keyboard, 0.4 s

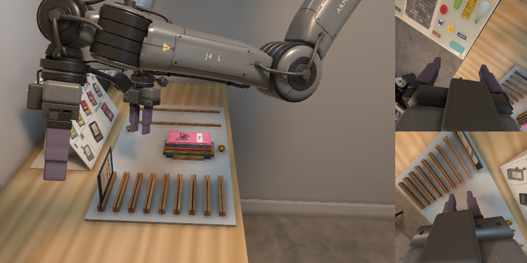R -147 513 946, -6 97 -26, -90 6 42, 29. L -201 319 472, -11 93 -36, -30 31 90, 94. Base. Camera 1496, 2 48 88, 100 -4 0

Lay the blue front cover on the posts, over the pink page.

R> a62 f5 s51 k4 q20 j4
